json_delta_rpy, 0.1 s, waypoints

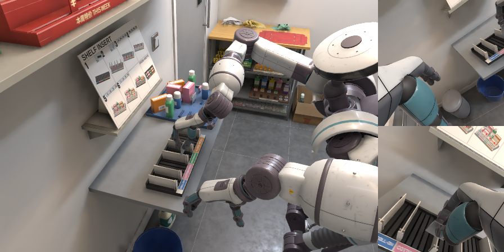R 677 127 147, 9 9 -99, 100 2 9, 0, tips 22 50 152, 29 67 154, 6 68 154. L 439 506 263, 0 0 -100, -100 0 0, 119, tips 22 14 152, 30 -130 154, 6 -130 154. Base. Camera 342 1014 972, 26 -75 -61, -95 -33 0

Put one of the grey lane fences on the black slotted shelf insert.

{"right": {"position": {"x": -14.4, "y": 95.5, "z": -5.8}, "rotation": {"roll": -0.7, "pitch": -0.4, "yaw": -0.5}, "thumb": {"thumb_x": 3.0, "thumb_y": 21.6, "thumb_z": -9.0}, "index": {"index_x": -0.6, "index_y": -14.1, "index_z": -5.9}, "middle": {"middle_x": -0.5, "middle_y": -7.0, "middle_z": -3.8}}, "left": {"position": {"x": -0.1, "y": -0.2, "z": -2.2}, "rotation": {"roll": -0.1, "pitch": 0.0, "yaw": 0.0}}, "base": {"forward": 0.2, "left": -0.4, "turn_left": 0.0}}
